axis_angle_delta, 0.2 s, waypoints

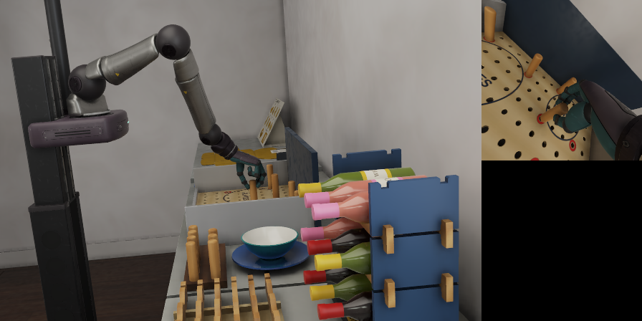R 565 56 131, 10 1 -100, 98 19 10, 18, tips 15 30 124, 24 63 125, 6 63 125, -10 42 56, -22 41 51. Base. Camera 497 -1664 556, 2 98 -19, 100 -4 -8

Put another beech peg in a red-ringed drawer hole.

position: 0.0 0.0 -0.7; gripper: 0.3; thumb: 0.1 1.3 -0.3; index: -0.1 -0.6 -0.2; middle: 0.0 -0.6 -0.2; ring: 0.0 0.0 0.1; little: 0.0 0.0 0.0
base: 0.0 0.0 0.0
